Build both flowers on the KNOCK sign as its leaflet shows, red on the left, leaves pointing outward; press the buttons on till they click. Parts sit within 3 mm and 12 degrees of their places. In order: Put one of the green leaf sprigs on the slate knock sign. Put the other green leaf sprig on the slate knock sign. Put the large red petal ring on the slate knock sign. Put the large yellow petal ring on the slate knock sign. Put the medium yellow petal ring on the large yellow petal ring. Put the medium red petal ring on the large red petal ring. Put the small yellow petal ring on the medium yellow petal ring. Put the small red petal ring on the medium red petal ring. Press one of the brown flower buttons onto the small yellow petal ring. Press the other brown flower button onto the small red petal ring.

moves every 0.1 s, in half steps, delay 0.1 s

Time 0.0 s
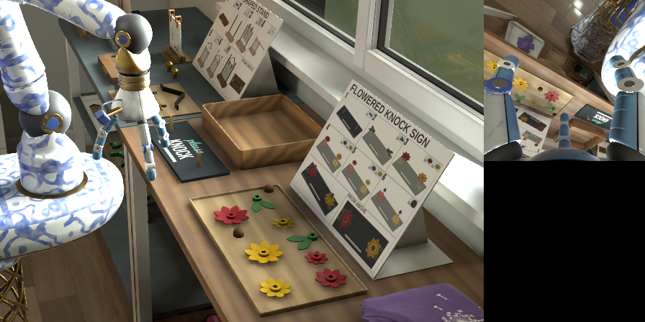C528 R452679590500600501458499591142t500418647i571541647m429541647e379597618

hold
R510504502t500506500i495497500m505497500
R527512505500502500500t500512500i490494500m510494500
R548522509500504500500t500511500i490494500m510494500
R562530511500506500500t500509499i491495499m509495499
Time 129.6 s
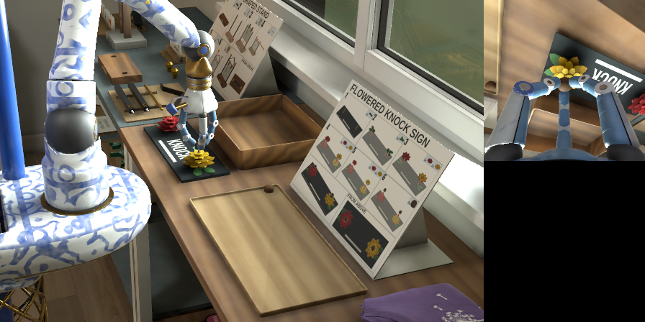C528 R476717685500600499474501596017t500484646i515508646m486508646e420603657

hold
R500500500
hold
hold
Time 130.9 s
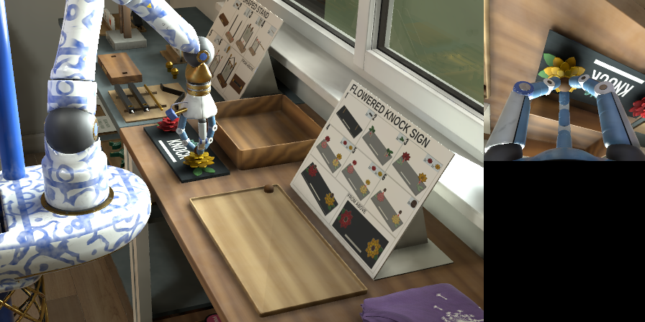C528 R476720686499600500474500596017t500484646i515508646m486508646e421604660

R500508500
R500508500
R500510500
hold
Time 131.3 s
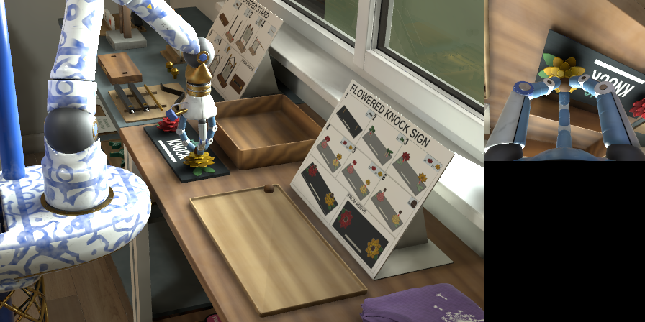C528 R476721686499600500474499596017t500484646i515508645m486508646e422604660

Ri482491490
R500502500
R500498500
R500494500
R500492500
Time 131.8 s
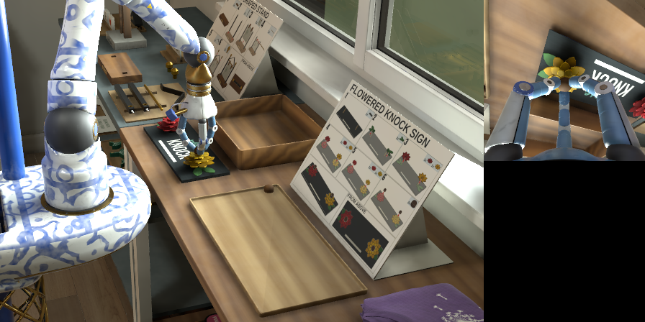C528 R476721686499600500474500596017t500484646i514509645m486508646e422604660

hold
hold
Rt500503498i489494494m512496493
Rt500499501i494497498m507499497
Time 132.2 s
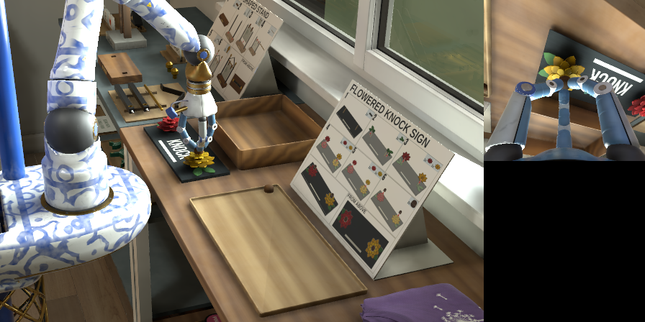C528 R476719686499600500474500596010t500489644i512508645m488506645e421604659

Rt500498501i498499499m503500498
Rt500500501i499500500m501500500
R499502498t500501500i500501500m499500501
Rt500500499i501501500m498500501
Rt500498499i502501500m498501500
Rt500497500i503501500m497501500
Rt500496500i504502500m496502500
Rt500496500m496502500
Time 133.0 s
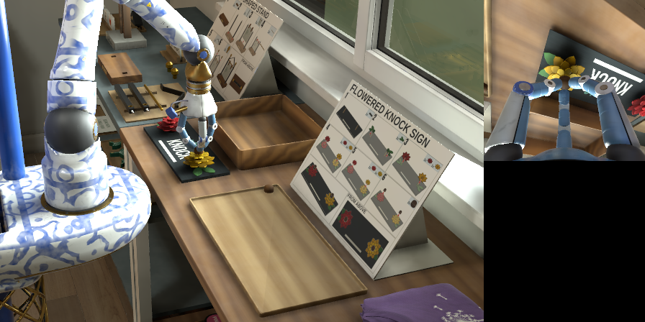C528 R476719686499600500474500596014t500487643i514509645m487507645e421604659

Ri501500500m496502500
Rt500498501m498501501
Rt500497502i502500501m498502501
Rt500496502i503501501
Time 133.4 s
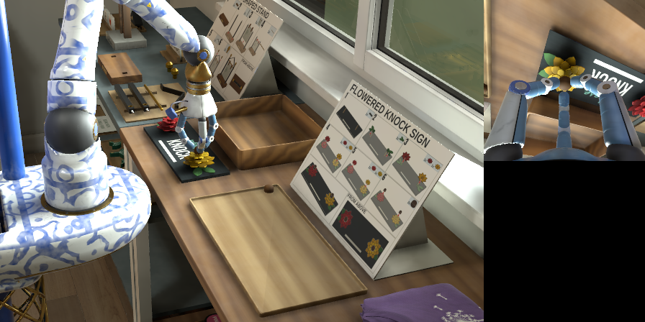C528 R476720686499600500474500596023t500482644i517510645m482510645e421604659

Rt500496502i503501502m499501501
Rt500497501i502501501m499501501
Rt500498501m499501501
R500496500
R502482499
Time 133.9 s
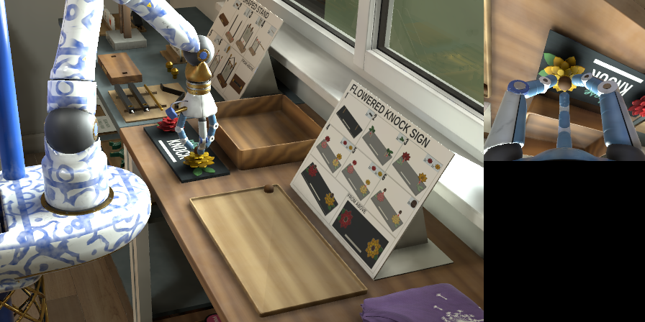C528 R476720686499600500474500596029t500478646i520511646m481511647e421604659

R506468495e489492485
R521466484e498492486
R538472472500498500500
R559474456500496500500
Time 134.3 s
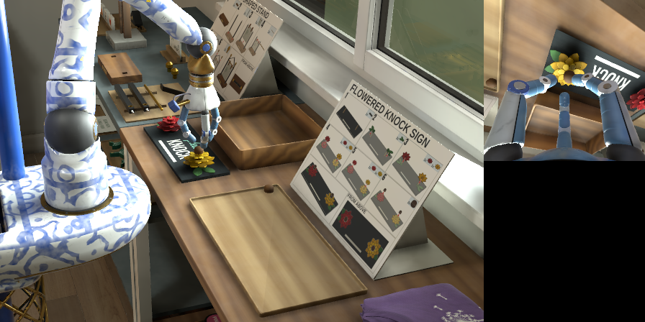C528 R479714684499600500473499596029t500477646i520511646m480512647e420602656

R570476446
R579484442499496498500
R584496442497494499500
R589506444e557526525
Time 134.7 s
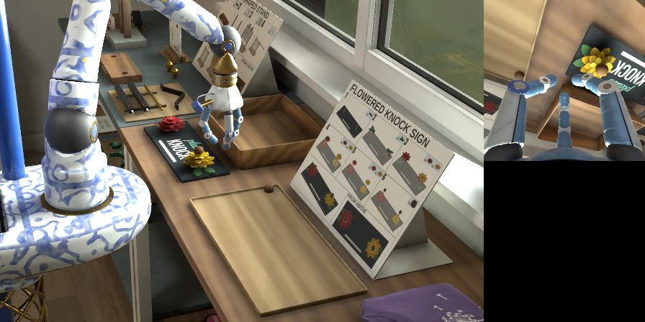C528 R494710673499600501470499595029t500477646i520511646m480512647e427602654

R590514446500496500500e564532526
R586524452499496498500
R579536457499496498500
R559550471501496497500
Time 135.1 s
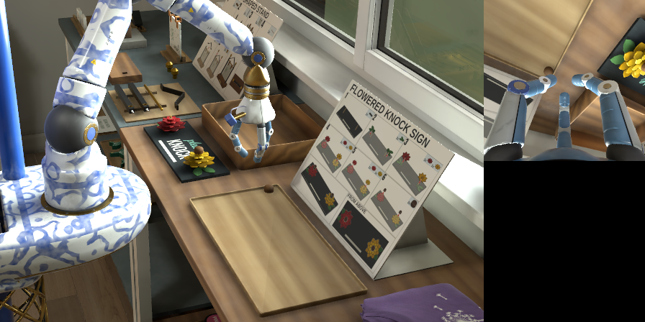C528 R513713662499600500467500594029t500477646i520511646m480512647e441609659

R538558483
R518552492
R507540497499500498500
R500522500
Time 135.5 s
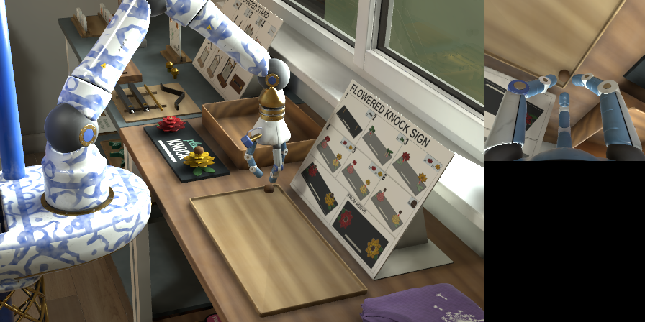C528 R520725658499600500466500594029t500477646i520511646m480512647e453616661

hold
hold
R500500500
Rt500503500i498499500m502498500
R500506500t500503499i497498499m504498499
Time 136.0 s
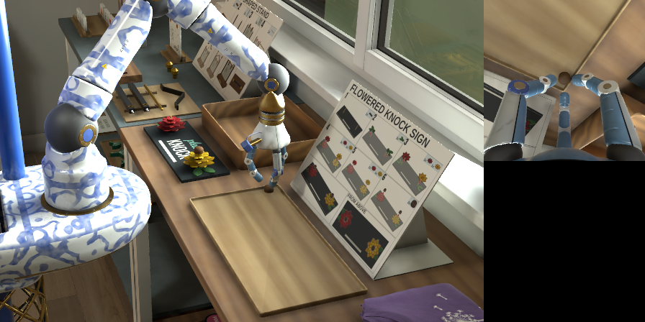C528 R520726658500600500466500594029t500477646i520511646m480512647e454617662

R500510500500498500500t500508497i490495496m510494495
R501514502t500501500i499499500m502499500e504508509
R501512502t500504499i495497498m506497498
R500508500t500497502i504502503m496502503
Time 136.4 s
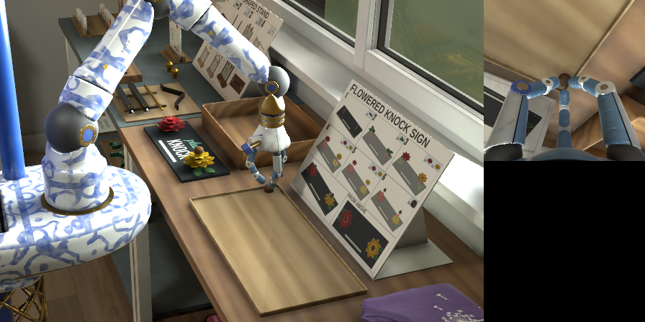C528 R520728658499600500465500594016t500483645i514508644m487508644e455618663

R499506498i503502502
hold
Rm498501500
hold
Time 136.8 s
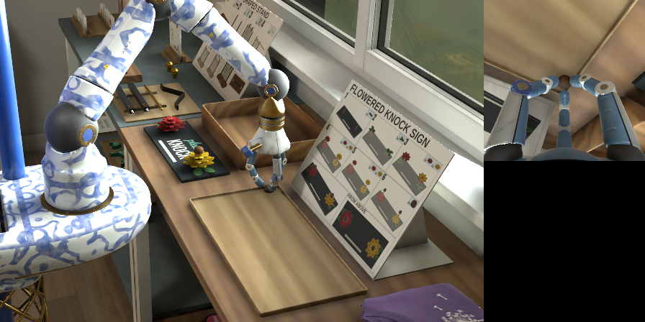C528 R520730658500600500465500594023t500481647i517510647m483510647e455619663

hold
Rt500505500i495497500m504498500
hold
Rt500505500m504498500
Rt500502499i497499499m502499499
Rt500503499i497498499m503498499
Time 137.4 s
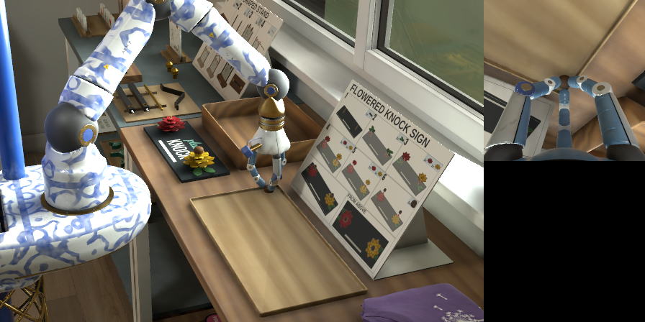C528 R520730658500600500465500594014t500485647i513507647m487508647e455619663

Rt500501500i499499500m501499500
Rt500502500i498499499m502499500
Ri498499499m502499499
Rt500502499
